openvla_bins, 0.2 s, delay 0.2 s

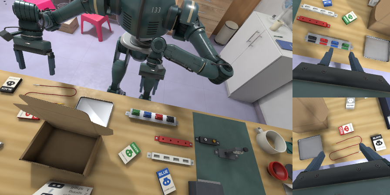R -460 -120 566, -21 86 46, -98 -20 -8, 110. L 6 -32 632, -21 88 43, -98 -19 -8, 50. Base. Camera 676, 18 -51 -84

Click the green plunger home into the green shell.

128 128 128 128 128 128 255 128 128 128 128 128 128 116 128 128 128
